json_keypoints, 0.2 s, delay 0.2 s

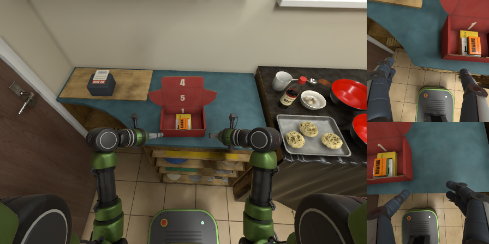R 451 -172 130, 53 0 -85, 0 -100 0, 73, tips 0 -46 146, 12 44 147, -12 44 146. L 452 169 129, 53 -1 -85, 0 -100 1, 126, tips 0 75 146, 12 -74 147, -12 -74 146. Base. Head 0 57. Camera 101 0 778, 54 0 -84, 0 -100 0
{"right": {"points": [387.4, -172.5, 231.6, 450.4, -125.4, 129.6, 450.8, -218.7, 129.5], "thumb": [0.0, -46.0, 145.5], "index": [11.5, 44.5, 146.8], "middle": [-11.5, 44.4, 146.4]}, "left": {"points": [388.1, 170.3, 230.4, 451.6, 96.3, 129.3, 452.3, 242.4, 128.4], "thumb": [0.0, 75.0, 145.7], "index": [11.5, -73.8, 146.9], "middle": [-11.5, -74.0, 146.4]}, "base": [0.0, 0.0, 0.000], "head": [-0.001, 1.000]}

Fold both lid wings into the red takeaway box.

{"right": {"points": [438.7, -160.5, 222.2, 518.7, -92.5, 147.6, 535.6, -184.4, 140.8], "thumb": [0.0, -45.7, 145.5], "index": [11.5, 44.5, 146.7], "middle": [-11.5, 44.7, 146.4]}, "left": {"points": [438.5, 161.2, 221.3, 516.7, 81.0, 147.9, 538.1, 197.8, 139.6], "thumb": [0.0, 57.6, 145.1], "index": [11.5, -55.9, 146.4], "middle": [-11.5, -54.6, 145.9]}, "base": [0.0, 0.2, 0.000]}
